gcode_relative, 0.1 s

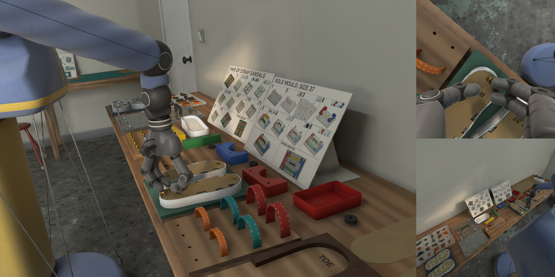R 585 -501 37, 0 0 -100, -78 62 0, 19, tips 0 -21 159, 15 20 160, -15 20 160. Base. Camera 672 -1405 474, 3 95 -32, 99 -7 -9

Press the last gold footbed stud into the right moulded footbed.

G91 G1 X1.2 Y-0.5 Z0.4 A0.0 B0.0 C0.0 S18.7
